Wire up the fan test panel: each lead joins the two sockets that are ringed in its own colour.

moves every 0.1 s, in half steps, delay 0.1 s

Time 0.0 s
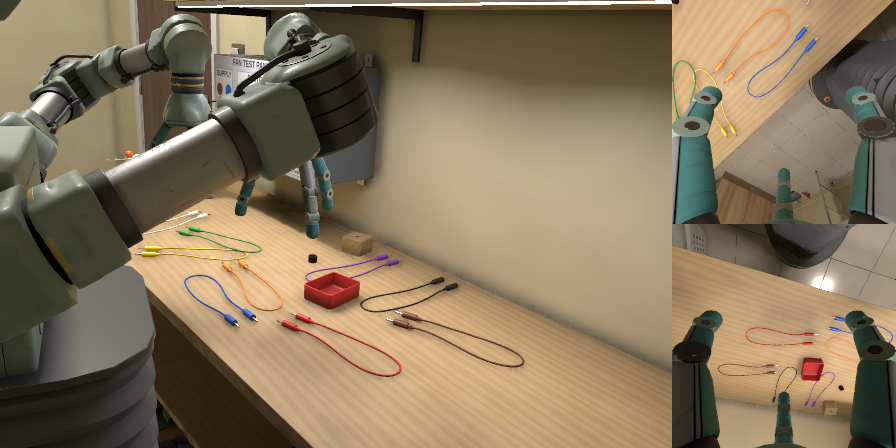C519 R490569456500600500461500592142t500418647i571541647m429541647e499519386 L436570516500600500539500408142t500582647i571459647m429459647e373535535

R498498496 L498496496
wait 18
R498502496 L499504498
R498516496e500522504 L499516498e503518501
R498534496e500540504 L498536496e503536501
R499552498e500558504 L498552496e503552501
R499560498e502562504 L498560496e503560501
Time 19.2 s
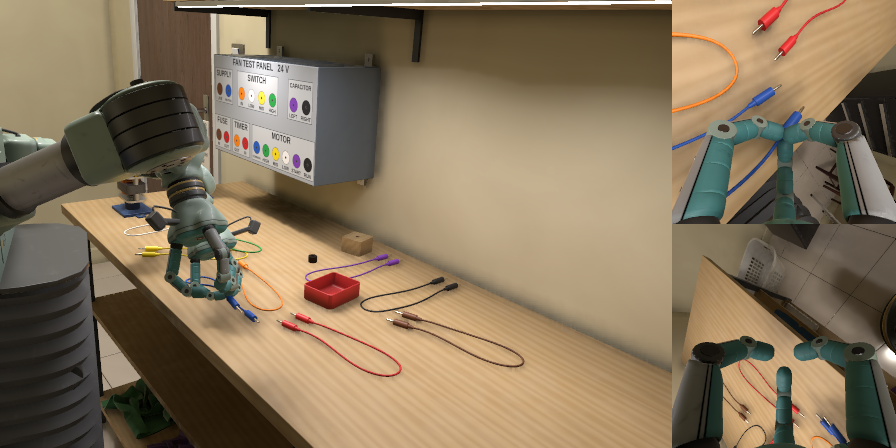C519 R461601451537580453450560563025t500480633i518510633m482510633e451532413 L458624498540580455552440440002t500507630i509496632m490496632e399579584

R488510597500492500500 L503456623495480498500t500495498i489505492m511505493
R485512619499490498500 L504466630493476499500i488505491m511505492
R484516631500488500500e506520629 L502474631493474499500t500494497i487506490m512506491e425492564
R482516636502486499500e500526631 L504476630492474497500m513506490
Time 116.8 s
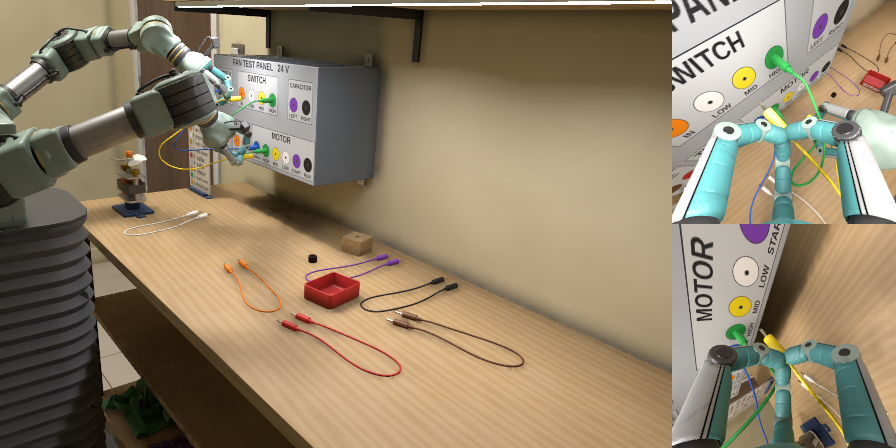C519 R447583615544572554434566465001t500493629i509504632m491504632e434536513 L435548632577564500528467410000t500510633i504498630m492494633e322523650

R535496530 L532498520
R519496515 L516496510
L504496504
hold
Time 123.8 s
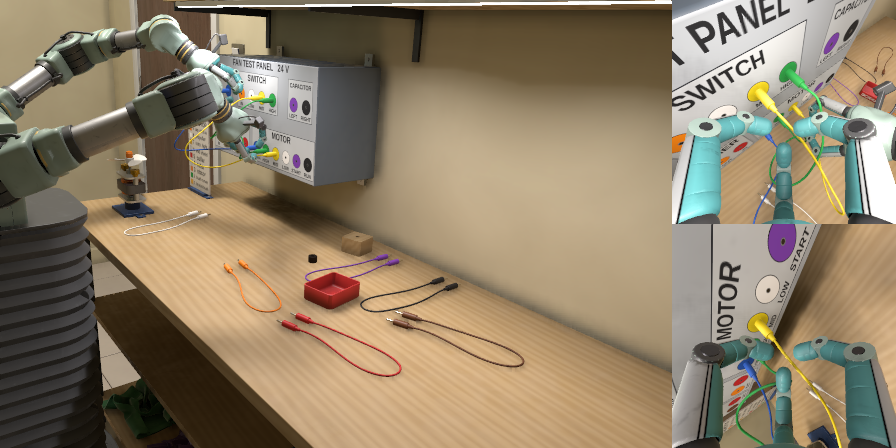C519 R451580617544571555434567466025t500479633i518510632m482510632e434536516 L437546635578562499528463412026t500520632i519489633m483490633e325525651

R395484418 L381482436
R389488423 L375486446e409472514
R383500435 L371490465506498504500
R379510446496498502500e480466505 L371496483512494505500
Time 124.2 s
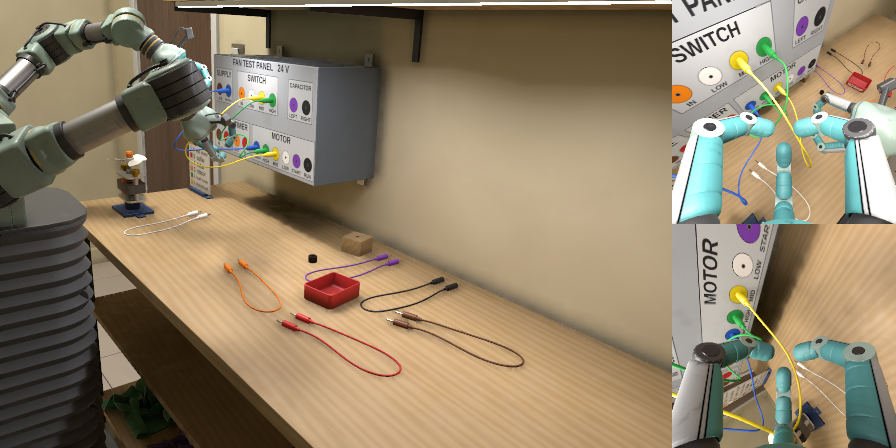C519 R433578604544571555434567466025t500480633i518510632m482510632e433530507 L417543625579562499528463412024t500520632i517490633m483490633e310520654

R374522462496496500500 L381500503521488510500
R374532475493494499500 L396504516528482515500
R376544492492492497500 L412506526532478520500
R379552504490490498500 L425508533534478523500
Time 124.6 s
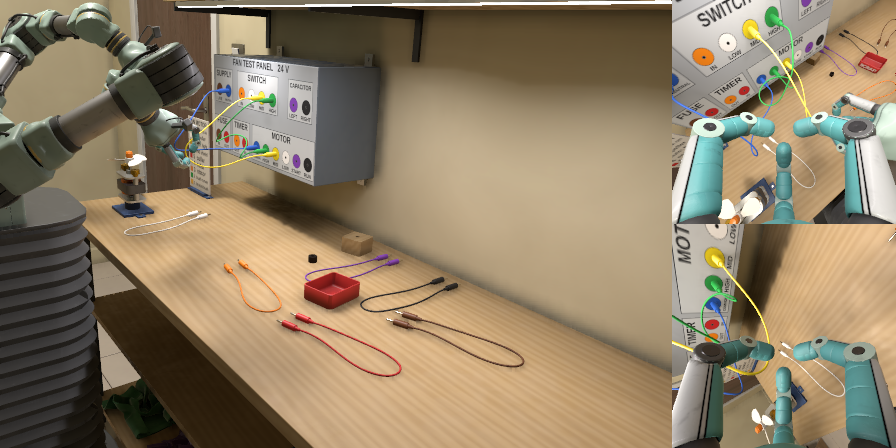C519 R412582598543572554435567463025t500480633i518510632m482510632e429525510 L397544626575565513537476410024t500520632i517490633m483490633e294515653

R383560516490488498500 L435510539534478528500
R385564525490486498500 L439510544530478530500
R393568535489486496500e442512627 L440510545528478533500
R403568548489484496500e438520622 L439510548524478535500
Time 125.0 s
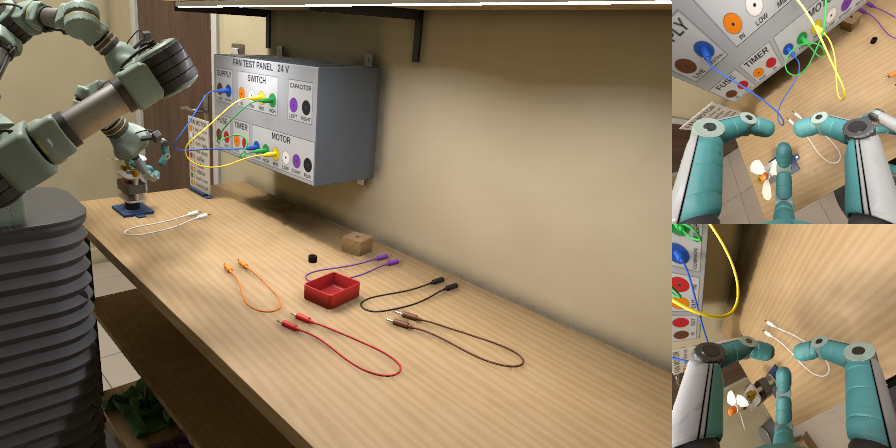C519 R393592601541575553439565455025t500480633i518510632m482510632e423523529 L386546634561571534550499413024t500520632i517490633m483490633e289507648

R431568568489486496500 L437510553520480537500
R466564588489484496500 L434512557517480539500
R512550601491486495500 L436512556512482534500e493496495
R549538603491486495500 L441512552508486530500e492510511
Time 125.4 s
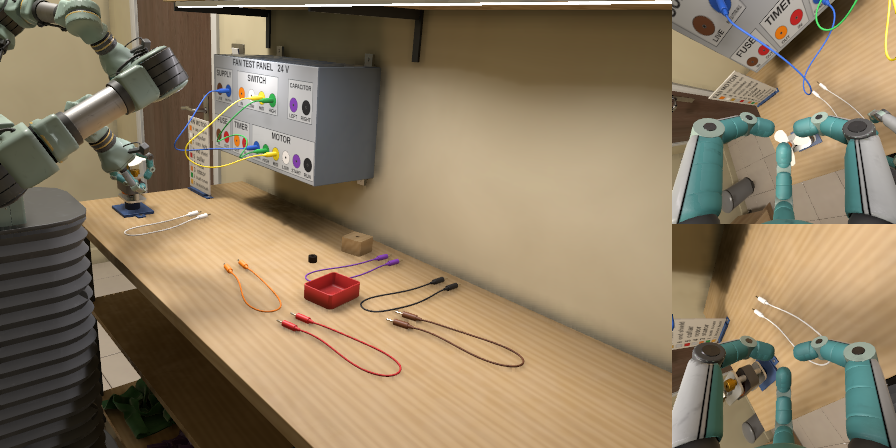C519 R382604613538577551445563445025t500480633i518510632m482510632e413528548 L374549644540577549558521421024t500520632i517490633m483490633e286502642

R574528600492486497500 L452510542505490520500e492522524
R583530595492486497500 L462506532502494513500
R585540590494488496500 L477502516
R577554583496490497500
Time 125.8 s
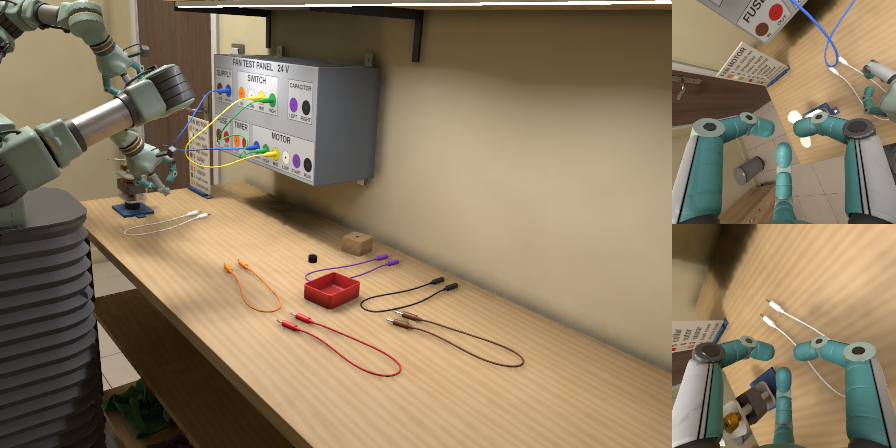C519 R393610631536579549451561438025t500480633i518510632m482510632e415536553 L366551652528580553559529425024t500520632i517490633m483490633e284505644

R561564566
R544566548499496498500
R528556531
R516542519
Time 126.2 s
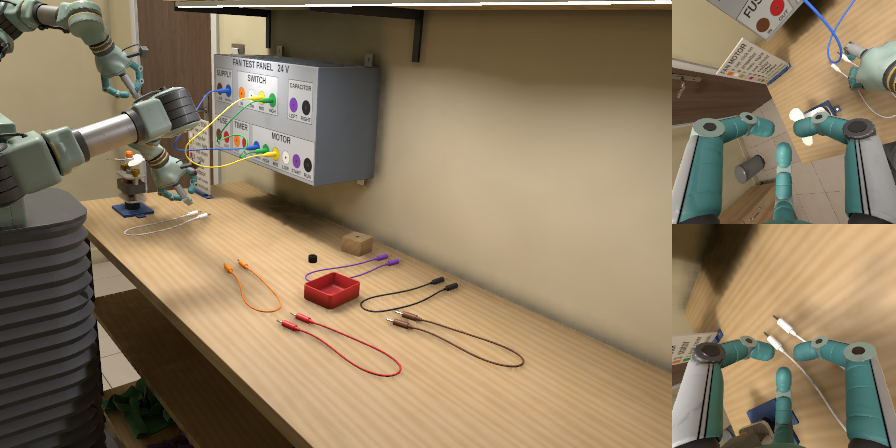C519 R403621642535580549454560435025t500480633i518510632m482510632e417548556 L365551652528580553559530425024t500520632i517490633m483490633e283505645

R506524508
hold
hold
L501498497501500502500
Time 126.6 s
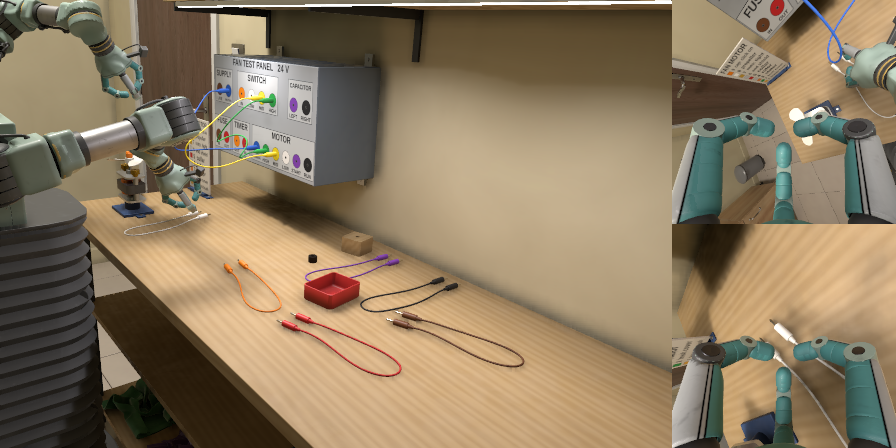C519 R405626644535580549454560435025t500480633i518510632m482510632e417553558 L365551652528580553559529425024t500520632i517490633m483490633e283505645

hold
hold
hold
hold
hold
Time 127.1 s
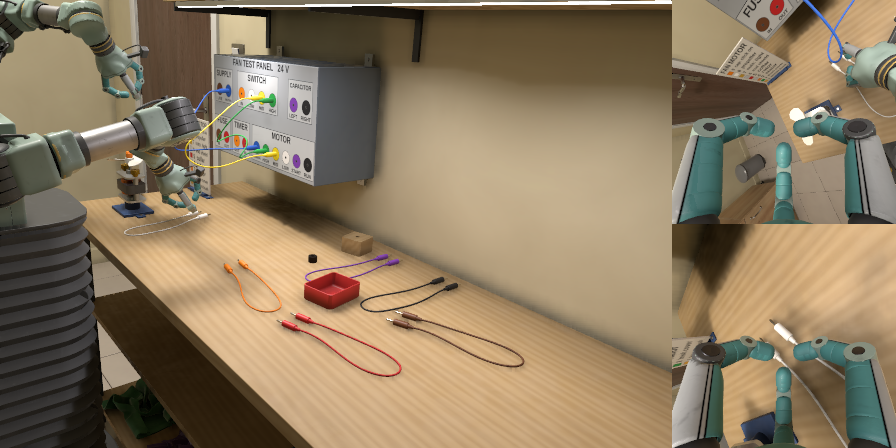C519 R405626644535580549454560435025t500480633i518510632m482510632e417553558 L365551652527580553559530425024t500520632i517490633m483490633e283505645

R501496497 L500496496
hold
R503496496
L500496496
R500496496
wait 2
R509516505500506500500
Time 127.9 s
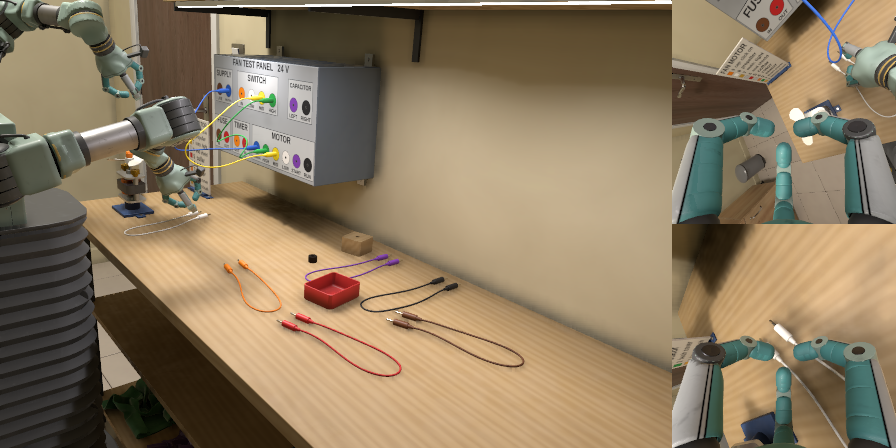C519 R405626644535580549454560435025t500480633i518510632m482510632e417553558 L365551652527580553559530425024t500520632i517490633m483490633e284505645

R518534513500512500500
R523546520500516500500
R523544520500514500500
R517534516
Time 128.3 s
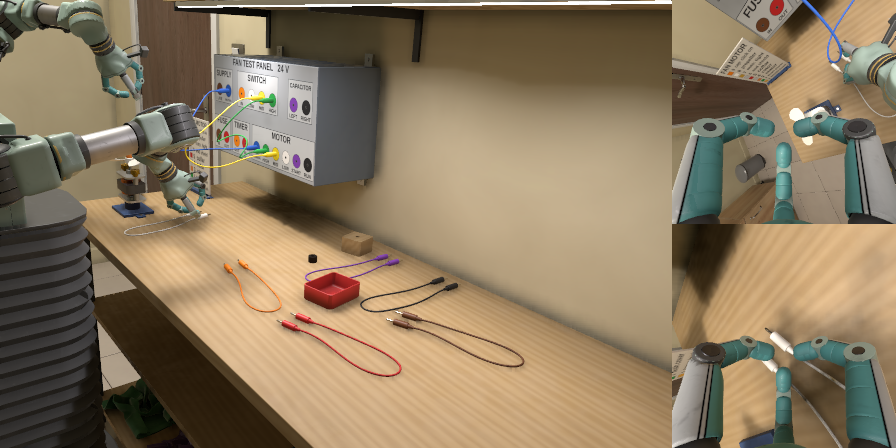C519 R408631646538580547450560438025t500480633i518510632m482510632e416557560 L365551652527580553559530425024t500520632i517490633m483490633e284505645

R512526512t500504499i496498500m503498500
R507514505t500505499m504498500
Rt500505500i496498500m504498500
Rt500504500i496498500m504498500
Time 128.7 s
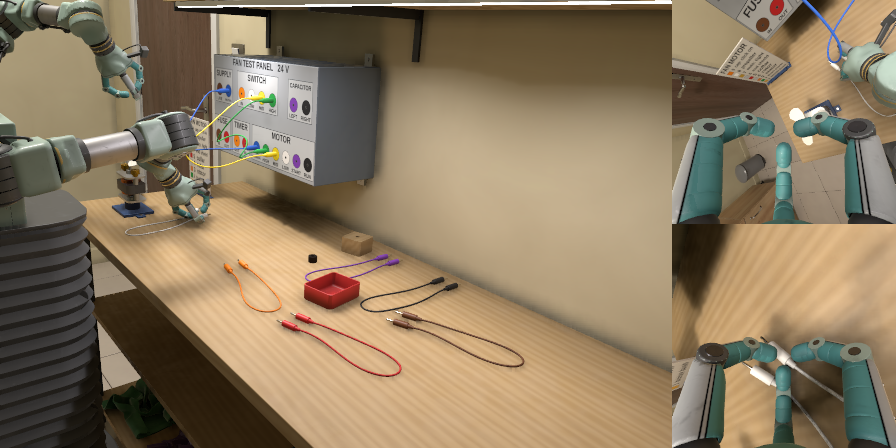C519 R410636648539580546449560439018t500484632i515508633m484508632e415561562 L365551652527580553559530425024t500520632i517490633m483490633e284505645

Rt500504500i496498500m504498500
Rt500504500i496498500m504498500
Rt500504500i496498500m504498500
Rt500501499i497498498m503499498
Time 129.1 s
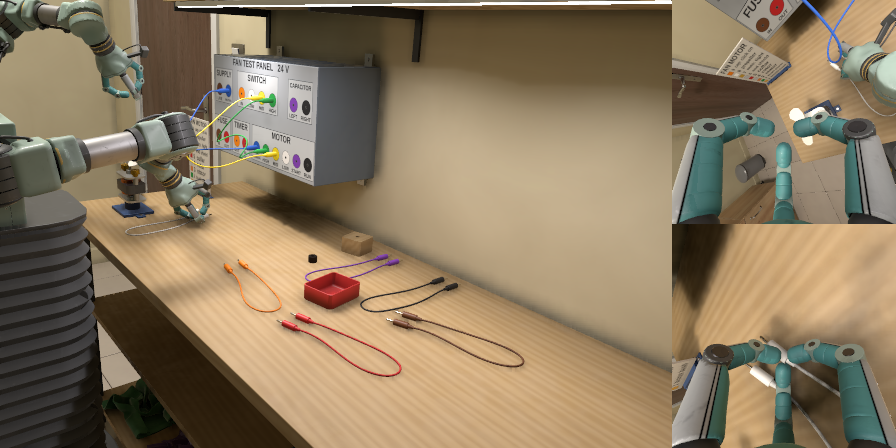C519 R410636648539580546449560439010t500488632i511506633m488506633e415562562 L365551652527580553559530425024t500520632i517490633m483490633e284505645

Rt500503498i494497496m506497496
R499494498t500503498i494497496
R499486498
R499476498i494497496m505498497
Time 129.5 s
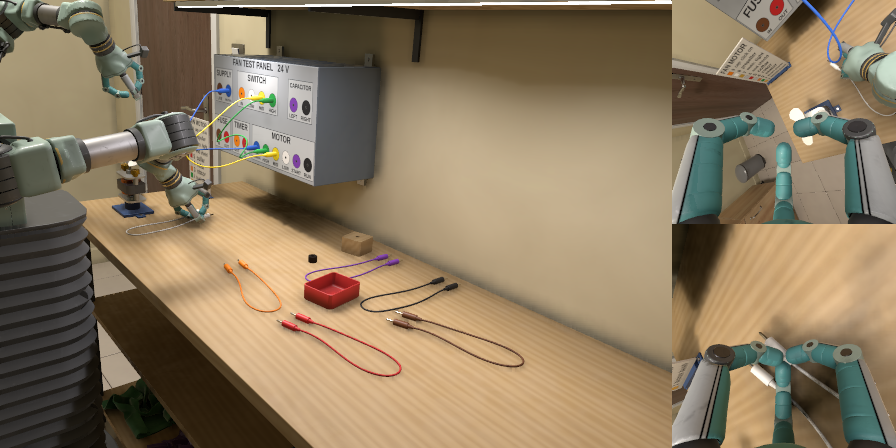C519 R410636648539580546449560439005t500491630i510505633m490505632e415562562 L365551652527580553559530425024t500520632i517490633m483490633e284505645

R498464496t500502499m506498496
R497450495t500502499i493497495m507498496e496466497
R491440491t500503499i493497495m507497496 L499500494
R466454472i492497495m508497495 L503510483
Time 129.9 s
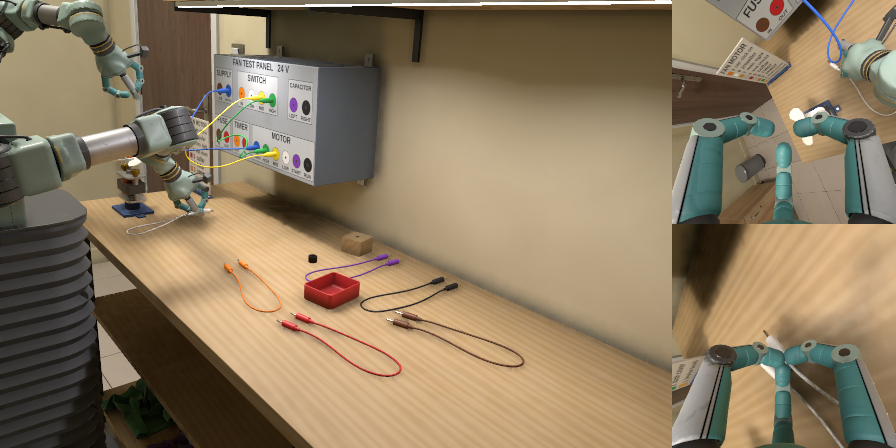C519 R410630648539580546449560439003t500492630i509504632m490504632e415558562 L365551652527580553559530425024t500520632i517490633m483490633e284505645

R439480448t500503499i491496494 L509524469
R426506418t500504498i490496493m510496493 L515544448500502500500
R435514396i490495492 L521560434500504500500
R457506376t500505498i489495492m511495492 L525578421500506500500
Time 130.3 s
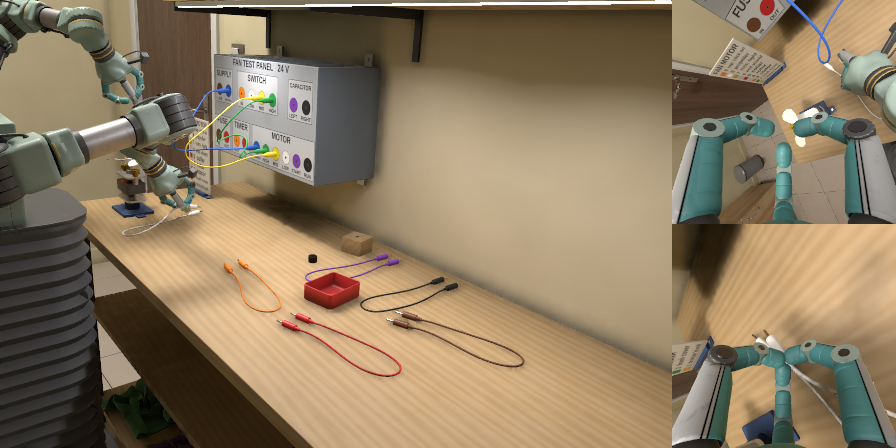C519 R401627640539580546449560439002t500493630i509504632m490504632e415552560 L367556647527580553559530425024t500520632i517490633m483490633e286505644

R476490367t500505497i488494491m512495491 L531588413500508500500
R495472364t500506497i487494490m513494491e539452434 L535600418500510500500
R505464366e538450428 L539606430500512500500
R511460374i486493489m514493490e537448421 L543614452500512500500
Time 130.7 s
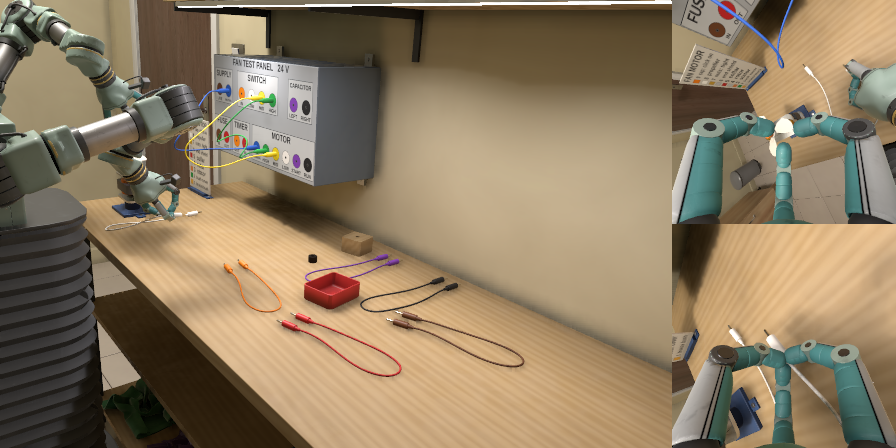C519 R397625618539579546449561439001t500494630i509504633m491504633e420546553 L372571633530580552555531422024t500520632i517490633m483490633e299506644

R511462387 L548616476499512498500
R509470411t500507496m514493489 L551616508499510498500
R508478436 L552612532499510498500
R504486462 L550610551500510500500
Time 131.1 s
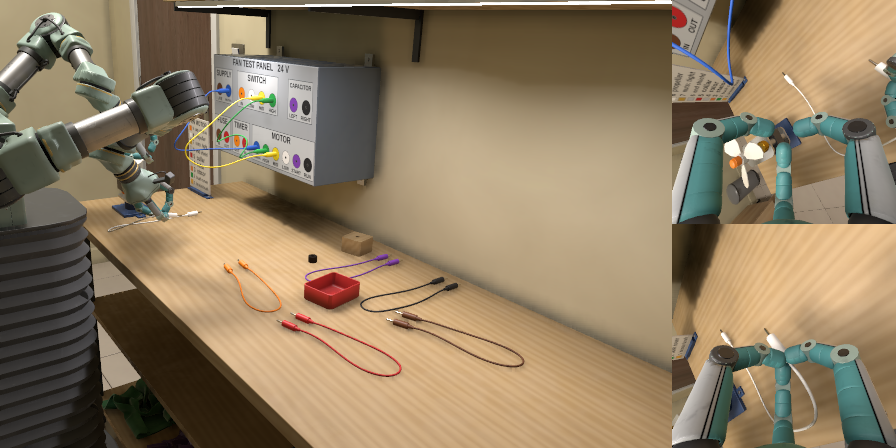C519 R398620600539580546449561439001t500494630i509504633m491504633e425538540 L381591630533580550550530419024t500520632i517490633m483490633e316514646

L547608559500510500500
L545608560500510500500
L542608557500508500500
L534596546
